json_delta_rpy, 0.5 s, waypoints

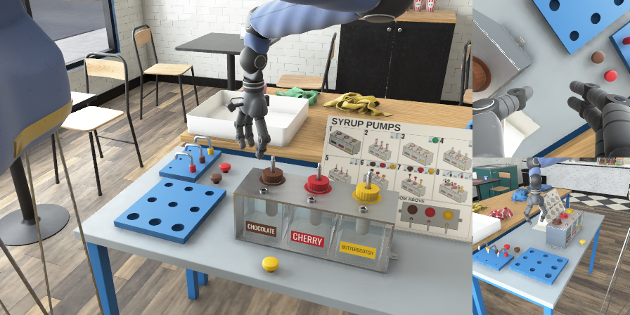R 670 -400 184, 1 1 -100, 77 64 1, 59, tips 0 -41 176, 15 40 178, -15 40 178. Base. Camera -485 -648 727, 87 23 -44, 24 -97 -2

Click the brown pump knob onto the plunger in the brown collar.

{"arm": {"position": {"x": 69.4, "y": 141.2, "z": -102.9}, "rotation": {"roll": 0.2, "pitch": -0.6, "yaw": 29.5}, "thumb": {"thumb_x": 0.0, "thumb_y": -0.1, "thumb_z": 0.0}, "index": {"index_x": 0.0, "index_y": 0.4, "index_z": 0.1}, "middle": {"middle_x": 0.0, "middle_y": -0.1, "middle_z": 0.1}}}
